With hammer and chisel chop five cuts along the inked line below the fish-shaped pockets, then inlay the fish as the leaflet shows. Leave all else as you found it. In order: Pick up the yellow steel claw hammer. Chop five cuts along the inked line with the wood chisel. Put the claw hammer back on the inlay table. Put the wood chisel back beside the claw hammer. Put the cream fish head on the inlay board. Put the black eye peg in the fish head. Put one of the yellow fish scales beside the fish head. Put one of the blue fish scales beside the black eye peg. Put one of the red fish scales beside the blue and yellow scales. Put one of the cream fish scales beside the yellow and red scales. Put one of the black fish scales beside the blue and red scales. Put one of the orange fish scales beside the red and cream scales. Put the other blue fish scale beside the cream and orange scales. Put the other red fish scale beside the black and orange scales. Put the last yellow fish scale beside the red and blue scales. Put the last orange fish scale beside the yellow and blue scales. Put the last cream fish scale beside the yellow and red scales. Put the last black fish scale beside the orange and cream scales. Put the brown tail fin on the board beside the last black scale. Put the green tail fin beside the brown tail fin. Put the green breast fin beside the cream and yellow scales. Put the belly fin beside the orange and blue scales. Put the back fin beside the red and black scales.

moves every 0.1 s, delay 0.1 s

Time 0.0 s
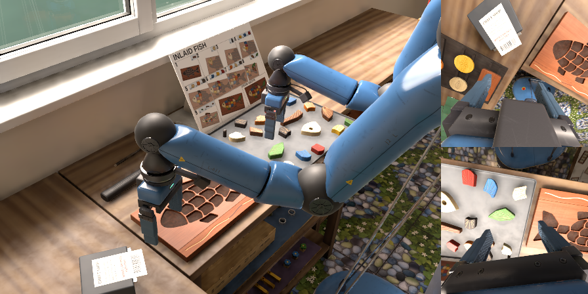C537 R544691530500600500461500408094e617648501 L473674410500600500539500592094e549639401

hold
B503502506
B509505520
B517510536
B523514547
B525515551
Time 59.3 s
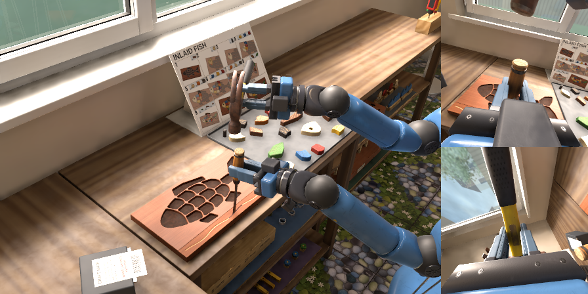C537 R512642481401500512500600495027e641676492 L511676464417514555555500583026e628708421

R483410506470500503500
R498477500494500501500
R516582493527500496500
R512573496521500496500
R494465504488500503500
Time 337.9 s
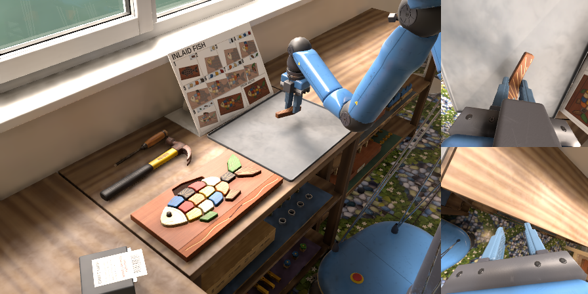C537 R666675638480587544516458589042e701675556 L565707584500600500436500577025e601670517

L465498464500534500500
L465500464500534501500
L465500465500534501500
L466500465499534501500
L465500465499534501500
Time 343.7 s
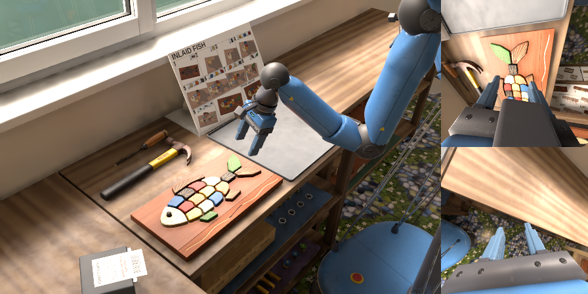C537 R666675638480587544516458589042e701675556 L523687502472596504548518414060e603674491

L527495505500505503500
L510499502
hold
hold
hold
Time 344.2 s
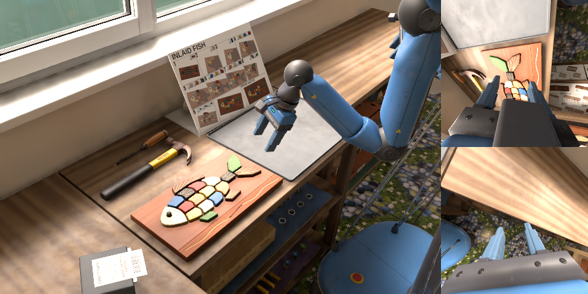C537 R665675638480587544516458589042e701675556 L533686504469595505542519411060e616675489

hold
hold
hold
hold
hold
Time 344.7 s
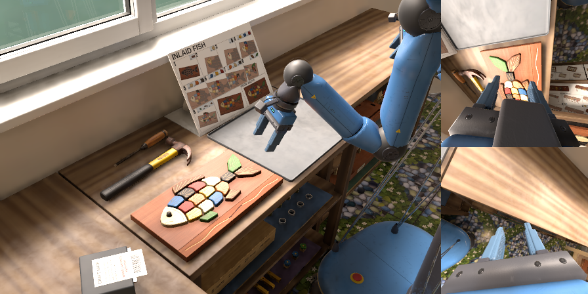C537 R666675638480587544516458589042e701675556 L533686504469595505542519411060e616675489

hold
hold
hold
hold
hold
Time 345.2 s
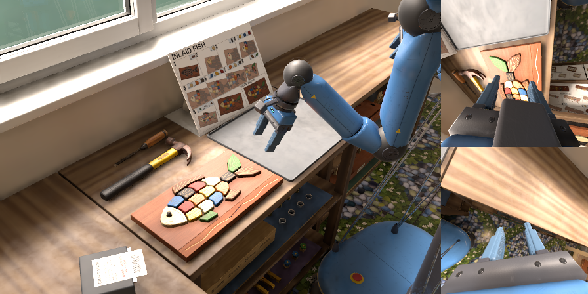C537 R666675638480587544516458589042e701675556 L533686504469595505542519411060e616675489

done
